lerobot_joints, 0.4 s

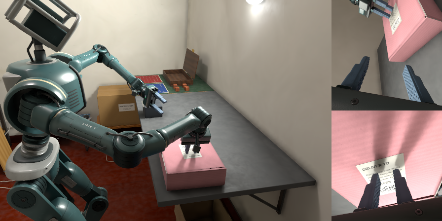R joints 71 31 -69 67 -88 80 -56, 574 -143 100, -1 42 -91, -100 5 3, 24. L joints 105 61 -131 110 -141 -14 133, 508 148 181, 50 -80 -32, -17 27 -95, 60. Torso joints 389. Base. Camera 294 -991 666, 18 90 -40, 98 -20 0
{"right_j1.pos": 70.7, "right_j2.pos": 31.2, "right_j3.pos": -69.1, "right_j4.pos": 67.0, "right_j5.pos": -88.2, "right_j6.pos": 80.4, "right_j7.pos": -56.0, "right_grip.pos": 22, "left_j1.pos": 104.6, "left_j2.pos": 61.4, "left_j3.pos": -130.9, "left_j4.pos": 110.1, "left_j5.pos": -140.6, "left_j6.pos": -14.2, "left_j7.pos": 132.7, "left_grip.pos": 54, "t1.pos": 389.5, "forward.pos": 0.0, "left.pos": 0.0, "turn_left.pos": 0.0}

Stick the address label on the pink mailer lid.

{"right_j1.pos": 71.2, "right_j2.pos": 27.2, "right_j3.pos": -69.8, "right_j4.pos": 65.8, "right_j5.pos": -89.2, "right_j6.pos": 79.5, "right_j7.pos": -53.4, "right_grip.pos": 22, "left_j1.pos": 104.5, "left_j2.pos": 61.3, "left_j3.pos": -130.9, "left_j4.pos": 110.0, "left_j5.pos": -140.5, "left_j6.pos": -14.2, "left_j7.pos": 132.7, "left_grip.pos": 54, "t1.pos": 389.6, "forward.pos": 0.1, "left.pos": -0.2, "turn_left.pos": 0.0}
